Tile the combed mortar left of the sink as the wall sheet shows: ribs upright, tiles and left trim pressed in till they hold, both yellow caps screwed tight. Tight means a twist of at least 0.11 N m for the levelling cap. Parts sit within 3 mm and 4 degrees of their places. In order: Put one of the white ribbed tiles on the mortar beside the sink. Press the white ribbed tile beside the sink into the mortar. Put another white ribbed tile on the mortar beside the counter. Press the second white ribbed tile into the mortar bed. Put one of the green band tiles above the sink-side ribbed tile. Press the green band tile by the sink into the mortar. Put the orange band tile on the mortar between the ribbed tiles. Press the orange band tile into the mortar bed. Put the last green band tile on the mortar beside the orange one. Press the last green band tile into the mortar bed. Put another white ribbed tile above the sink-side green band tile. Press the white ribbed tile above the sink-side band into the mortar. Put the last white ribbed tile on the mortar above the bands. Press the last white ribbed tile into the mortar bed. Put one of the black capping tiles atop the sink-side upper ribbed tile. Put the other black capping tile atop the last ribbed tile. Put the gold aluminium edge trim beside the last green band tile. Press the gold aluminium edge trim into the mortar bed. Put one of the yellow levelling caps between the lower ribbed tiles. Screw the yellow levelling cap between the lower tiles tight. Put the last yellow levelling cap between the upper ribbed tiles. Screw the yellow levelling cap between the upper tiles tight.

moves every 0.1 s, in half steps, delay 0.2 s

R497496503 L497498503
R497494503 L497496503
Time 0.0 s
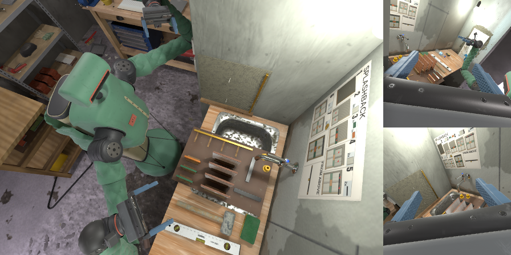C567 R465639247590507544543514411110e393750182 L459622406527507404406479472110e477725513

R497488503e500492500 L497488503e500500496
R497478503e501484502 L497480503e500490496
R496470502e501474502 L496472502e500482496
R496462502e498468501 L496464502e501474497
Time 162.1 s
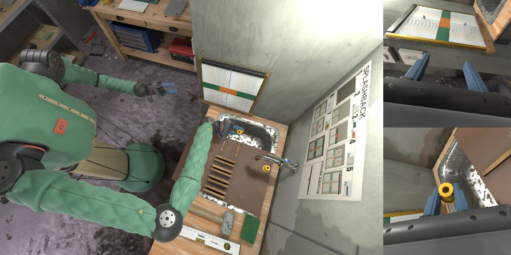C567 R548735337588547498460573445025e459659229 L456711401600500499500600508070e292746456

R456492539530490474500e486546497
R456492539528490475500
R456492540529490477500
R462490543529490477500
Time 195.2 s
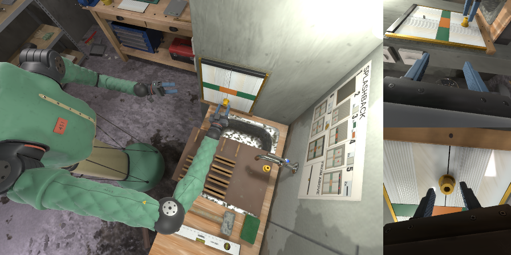C567 R528732378538500592412530537050e460661234 L456711401600500499500600508070e292745456

hold
hold
R497496499
R498494496500502496500
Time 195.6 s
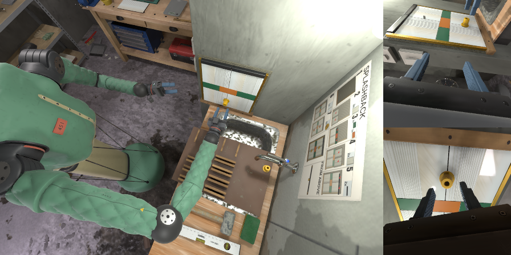C567 R526732373538500592412530536050e459660228 L456711401600500499500600508070e292745456

R505484487497512477500
R510472478495524457500e484542483
R512468473492532447500
R517468469489534444500
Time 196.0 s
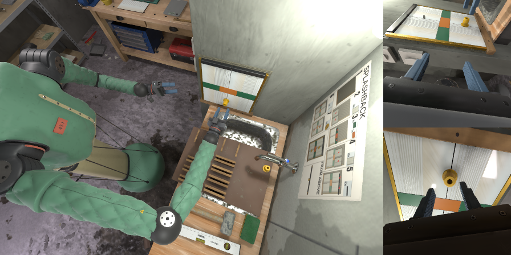C567 R527730372544497590418541541050e458662226 L456711402600500499500600508070e292745456

R519474464482536449500e486534493
R522478460479542450500e491524499
R524482455474544455500e494518501
R524486450468544461500e498510501
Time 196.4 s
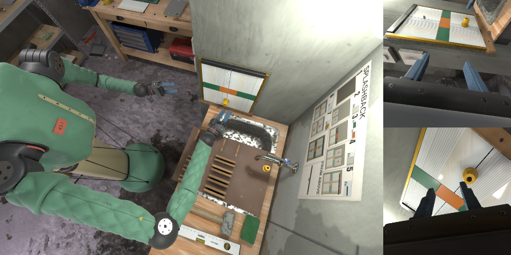C567 R531724365562484577454572552050e453671221 L456711401600500499500600508070e292745456

R527488445464544466500e499500498
R525494441458544472500e502494499
R523498438454544478500e504486500
R523500436452542484500e507480501
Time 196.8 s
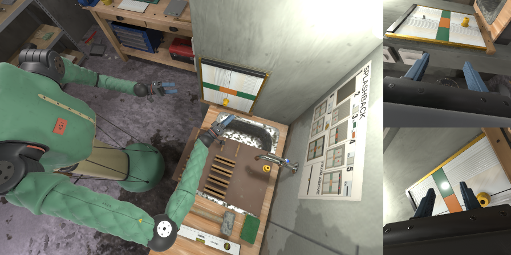C567 R538722354579481558494592539050e452672219 L456711401600500499500600508070e292745456

R522504434447540488500e510472502
R521508432443538494500e509470501
R518512431441534499500e512460503
R516512430441528504500e512456502
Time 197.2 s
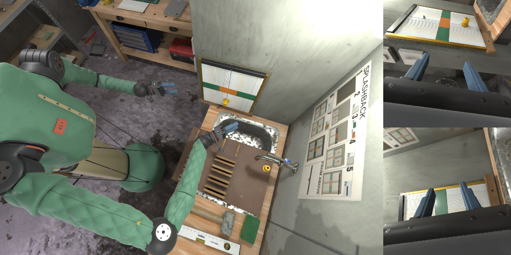C567 R543723340592489537512599499050e453666217 L456711401600500499500600508070e292745456

R514516426438524507500e511450500
R512520425436520512500e512446503
R509520429437516516500e513440505
R508522427434512519500e505452496
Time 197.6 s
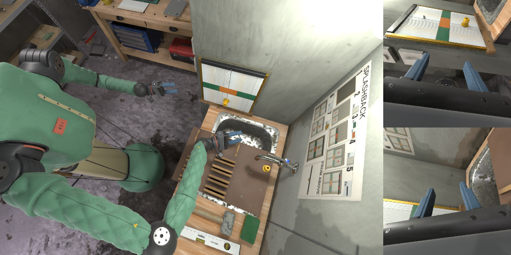C567 R547727324598505519505588453050e455656216 L456711401600500499500600508070e292745456

R504522429436504523500e497468482
R502524428437498525500e490482472
R497526427437494527500e487488469
R498524429440490528500e488484472
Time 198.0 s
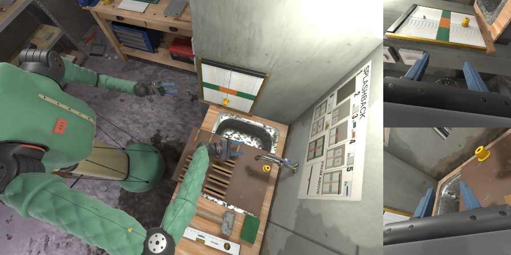C567 R549733309597525506491555417050e455645213 L456712401600500499500600508070e292745456

R514528431446486527500e489492479 Le510498498
R537528434450484526500e492502486
R566520450467488519500e504514509
R588518462482494510500e516522532
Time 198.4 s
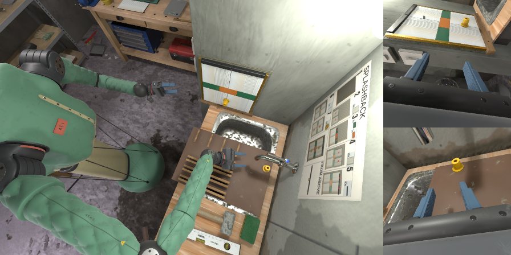C567 R551740293590544498492513401050e452642205 L456711401600500499500600508070e292746456

R587510476
R574502486
R539500494500500500500
R512496497
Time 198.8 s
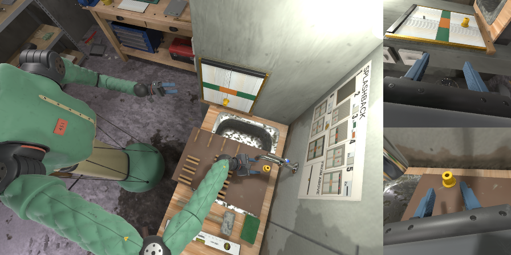C567 R570744286587550496496500400050e453644208 L456711401600500499500600508070e293746456

hold
hold
hold
hold
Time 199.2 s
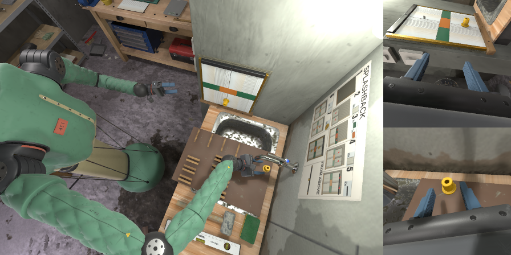C567 R573744285587550496496500400050e454645210 L456711401600500499500600508070e292746456

hold
R499498503
R498498501
hold
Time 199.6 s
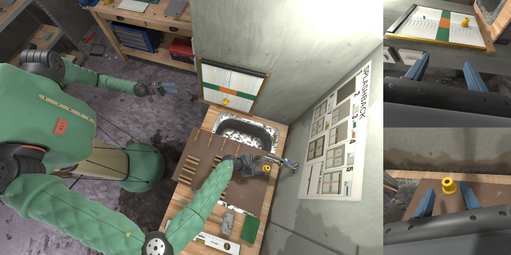C567 R573744286587550496496500400050e454645210 L456711401600500499500600508070e292746456

hold
hold
R515510500
R532524497
R534528498
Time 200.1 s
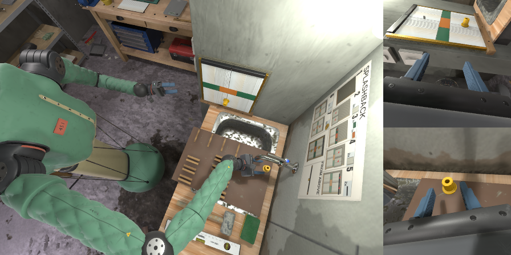C567 R573744286587550496496500400050e455645210 L456711401600500499500600508070e292746456

R532526497
R525522498
R520514496
R510508498
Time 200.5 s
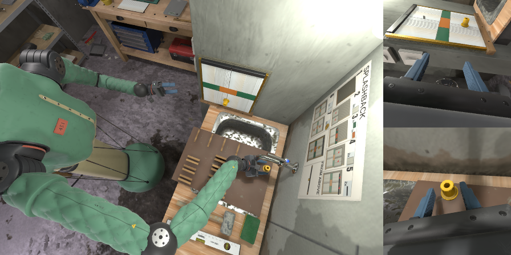C567 R581751286586550496496500400050e456650216 L456711401600500499500600508070e292746456

hold
hold
R497496499500500500460
R497496499500500500460
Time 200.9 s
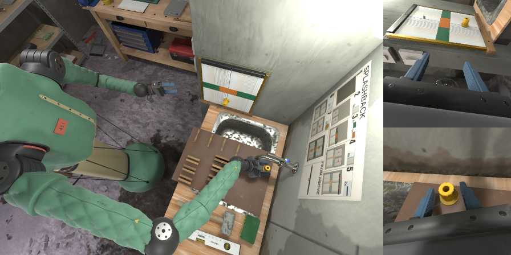C567 R584753285587550496496500400050e457653219 L456711401600500499500600508070e292746456

R499498498500500500460
R499498498500500500475
hold
hold
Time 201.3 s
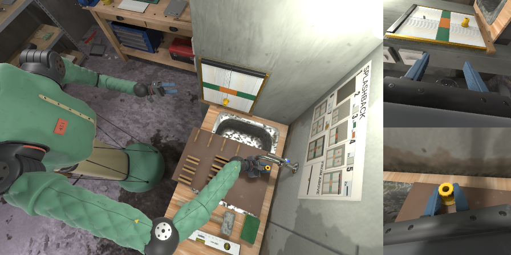C567 R584753285587550496496500400024e457653219 L456711401600500499500600508070e292746456

hold
R479468502e501480497
R457440505
R430444508
R406464510
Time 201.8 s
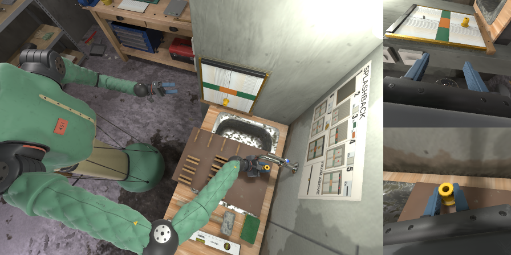C567 R581749286587550496496500400024e457651217 L456711401600500499500600508070e292746456

R399474513e484484463
R399476519502500499500e484488468
R405470532509500496500e486494473
R420460541517500493500e485508474
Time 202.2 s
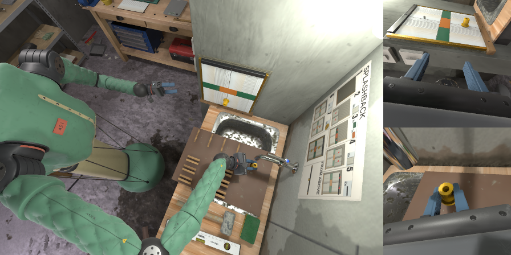C567 R561741288587550497496500400024e453643206 L456711401600500499500600508070e292745456

R441454551524500490500e488520481
R462448558531500487500e492526491
R472452562535500485500e498528501
R478448560534500483500
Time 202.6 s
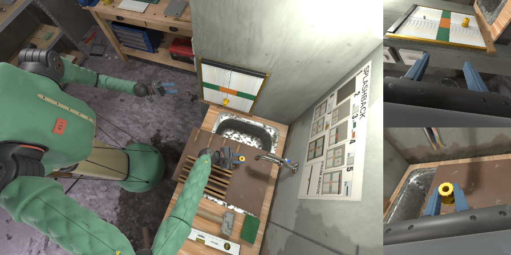C567 R546733298589545503496515401024e449643199 L456711401600500499500600508070e292745456

R478450560534500483500
R479448559534500483500
R479450557534498483500
R478452555533498486500e503534516
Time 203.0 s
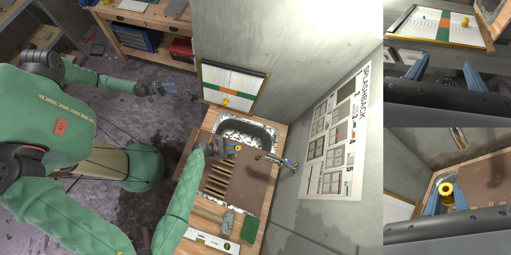C567 R541723311594533513499541409024e448648198 L456711401600500499500600508070e292746456

R476452556533500486500e505534522
R477448558534500483500e507536527
R477450558534500483500e508540529
R479450557535500485500e509538531
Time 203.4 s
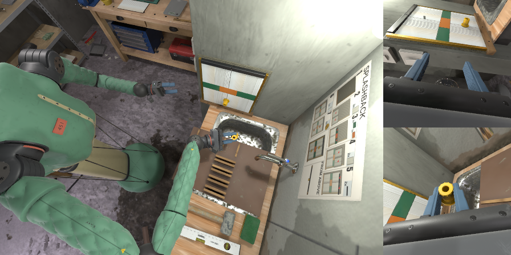C567 R537712323596518520504562422024e447655200 L456711401600500499500600508070e292745456

R478450555533500486500
R477450553532500484500
R476450551532500484500
R475450554535500485500e512538547
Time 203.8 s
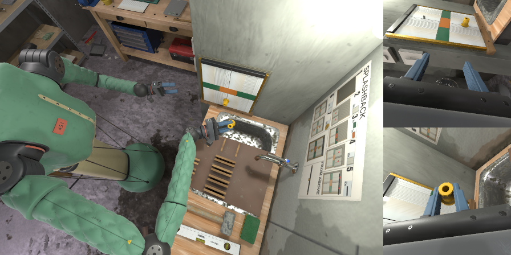C567 R532702336597503522512579440024e449663205 L456711401600500499500600508070e292745456

R479448557535500485500e514534553
R479450559534500483500e514536559
R483450568532500484500e515540572
R488452579533500486500e519536585
